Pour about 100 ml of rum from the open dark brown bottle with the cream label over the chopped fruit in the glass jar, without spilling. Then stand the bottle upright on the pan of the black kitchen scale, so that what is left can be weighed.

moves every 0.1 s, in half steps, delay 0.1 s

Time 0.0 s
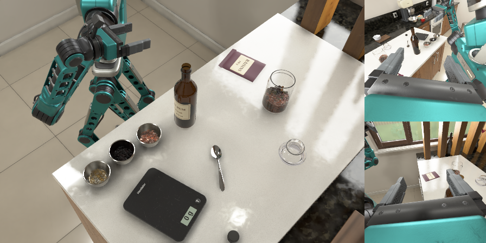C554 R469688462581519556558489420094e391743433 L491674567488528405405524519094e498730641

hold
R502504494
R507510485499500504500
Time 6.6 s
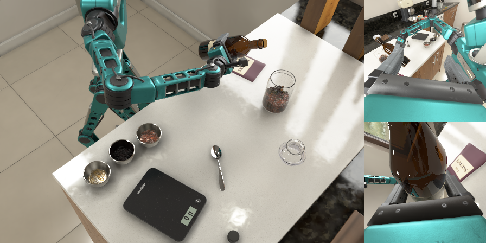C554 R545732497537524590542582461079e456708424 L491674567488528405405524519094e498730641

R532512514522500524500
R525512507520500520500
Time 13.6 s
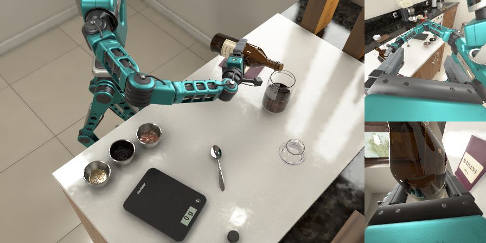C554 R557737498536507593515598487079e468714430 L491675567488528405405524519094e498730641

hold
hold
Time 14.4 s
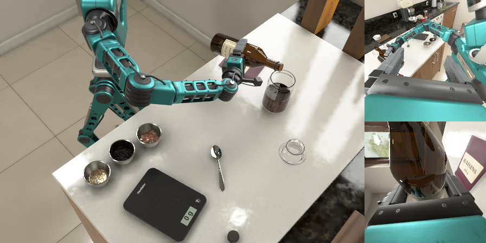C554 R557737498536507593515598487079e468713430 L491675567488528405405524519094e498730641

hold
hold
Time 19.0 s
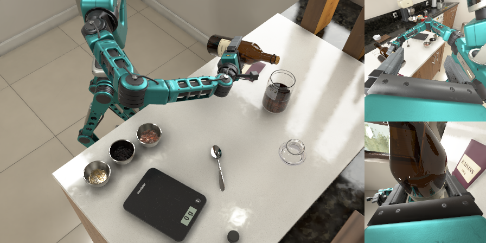C554 R553734496539513591527593475079e462711426 L491675567488528405405524519094e498730641

R457476442479514479500
R454478432479516479500
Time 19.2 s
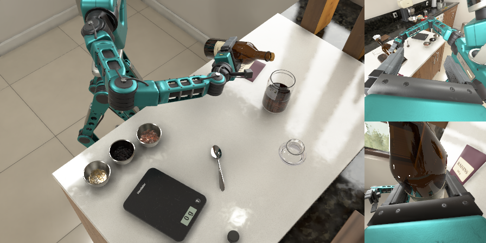C554 R548731491544517588534588466079e454710423 L491675567488528405405524519094e498730641

R454476425480518480500
R454478419481520483500
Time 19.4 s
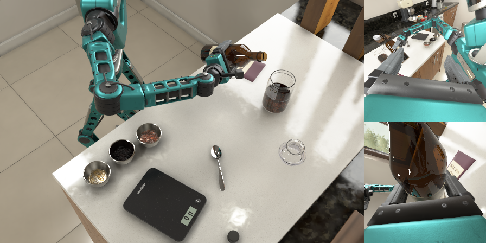C554 R543729484551521583539581456079e444712420 L491675567488528405405524519094e498730641

R454480415479522484500
R455482410478522486500
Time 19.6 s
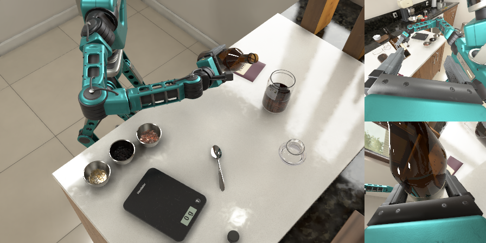C554 R538727475559524577541574446079e433716418 L491675567488528405405524519094e498730641

R455484408478522486500e421550508
R455486408479522489500e430548512
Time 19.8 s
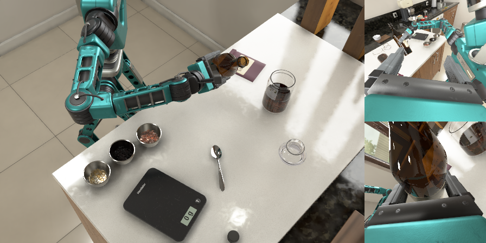C554 R533725465567527569540566436079e424721418 L491674567488528405405524519094e498730641

R455488408480522490500e438540515
R456488406479522491500e444536517
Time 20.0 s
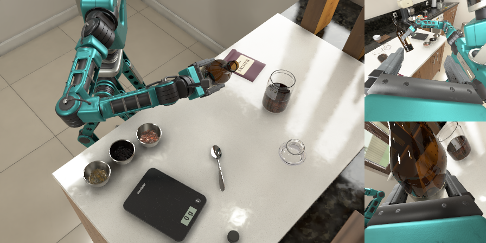C554 R528724455574529561537558427079e416727419 L491674567488528405405524519094e498730641

R455490405479522491500e451528518
R456490403479522491500e454522518
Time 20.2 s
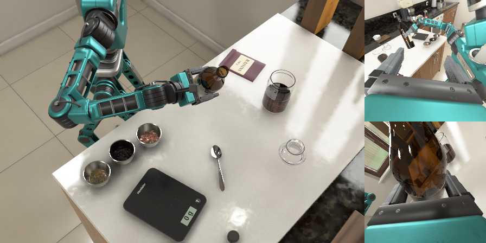C554 R523723444580531551532550420079e409731421 L491674567488528405405524519094e498730641

R456492403478522493500e462518516
R457494404476522495500e468514516
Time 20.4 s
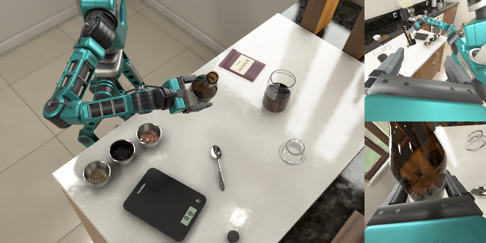C554 R518723433585532542527542413079e404733424 L491675567488528405405524519094e498730641

R456496403476522495500e469516517
R456496403477522497500e473514515
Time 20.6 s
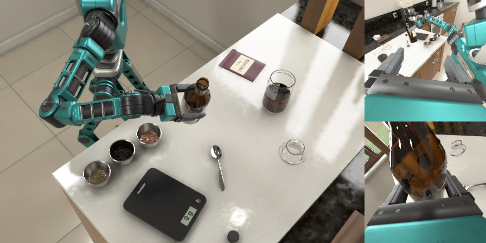C554 R513722423589533531520533408079e400735425 L491674567488528405405524519094e498730641

R456498403477522497500e477510513
R456502403478520499500e481508511
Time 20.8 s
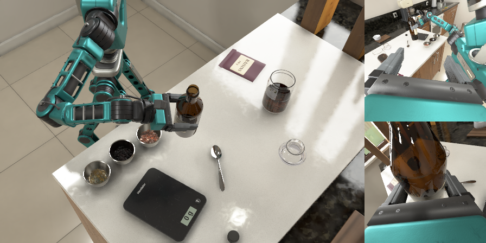C554 R508722412592535520512524404079e398737427 L491674567488528405405524519094e498730641

R456504403480518500500e486508509
R457508404481518498500e490506507
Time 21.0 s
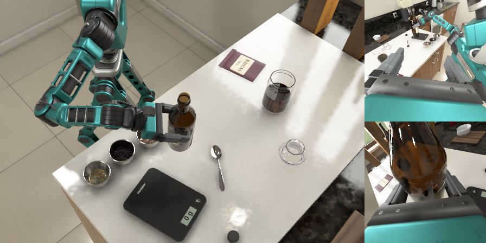C554 R503723401593535509504515401079e395738428 L491675567488528405405524519094e498730641

R458512407484518501500e492506507
R459516416489514501500
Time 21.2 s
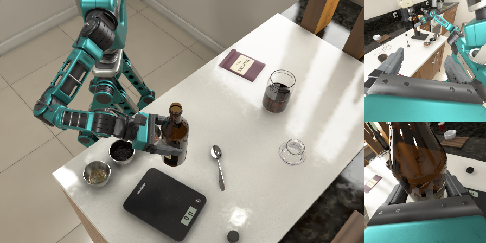C554 R498724390593535500497507400079e394738429 L491674567488528405405524519094e498730641

R464522425493510500500
R472528438496508499500
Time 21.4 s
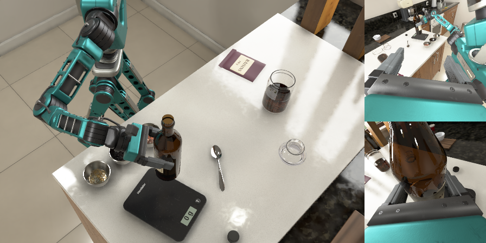C554 R493726380593536493492503400079e394739429 L491674567488528405405524519094e498730641

R476530452
R483530467
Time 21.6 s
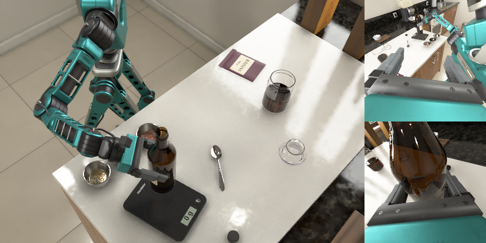C554 R490730373593536490489501401079e395739429 L491674567488528405405524519094e498730641

R490530480e509516502
R494524491e504518505
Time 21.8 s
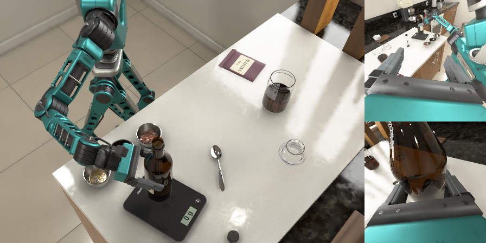C554 R488734368593536489488501401079e395740429 L491674567488528405405524519094e498730641

R497518498e498510506
R497508500e496504505
